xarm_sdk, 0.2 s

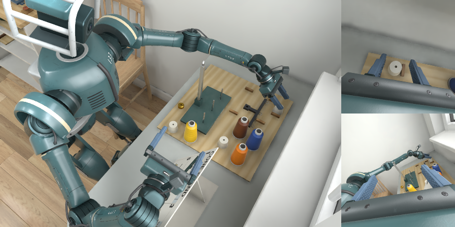R 477 -153 1135, 5 100 -7, 94 -7 -34, 110. L 735 368 842, 74 -14 -66, -18 -98 0, 57. Base. Camera 600 -490 1770, -24 53 -81, 91 41 -1
right.set_servo_cartesian([477.2, -152.6, 1134.7, -101.6, -69.8, 8.2])
right.set_gripper_position(850)
left.set_servo_cartesian([735.3, 367.9, 841.9, -180.0, -48.7, -10.5])
left.set_gripper_position(444)
base.move(0.0, 0.0, 0.0)

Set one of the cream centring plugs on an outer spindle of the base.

right.set_servo_cartesian([477.2, -152.7, 1134.4, -101.6, -69.8, 8.2])
left.set_servo_cartesian([735.2, 367.5, 836.4, -180.0, -48.6, -10.5])
